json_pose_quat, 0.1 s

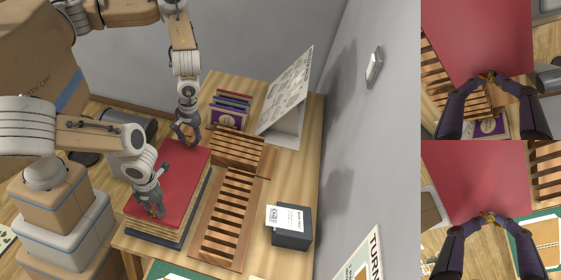R 409 -36 146, 0 12 -99, 96 -27 -3, 12, tips 0 -15 148, 0 14 148. L 398 255 145, 0 0 -100, -98 19 0, 13, tips 0 15 145, 0 -14 146. Base. Camera 680 -473 914, -19 69 -69, 94 32 6
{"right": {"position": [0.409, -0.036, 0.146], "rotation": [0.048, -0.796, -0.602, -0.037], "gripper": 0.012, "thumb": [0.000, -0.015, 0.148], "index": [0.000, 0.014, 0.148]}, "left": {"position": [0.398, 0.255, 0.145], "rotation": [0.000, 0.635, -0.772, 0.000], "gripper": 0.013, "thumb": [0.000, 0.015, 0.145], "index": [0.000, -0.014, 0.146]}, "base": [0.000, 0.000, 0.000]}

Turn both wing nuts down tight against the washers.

{"right": {"position": [0.410, -0.035, 0.145], "rotation": [0.052, -0.868, -0.492, -0.030], "gripper": 0.000, "thumb": [0.000, 0.002, 0.141], "index": [0.000, -0.008, 0.138]}, "left": {"position": [0.397, 0.256, 0.145], "rotation": [0.001, 0.507, -0.862, 0.001], "gripper": 0.000, "thumb": [0.000, 0.007, 0.141], "index": [0.000, 0.004, 0.138]}}
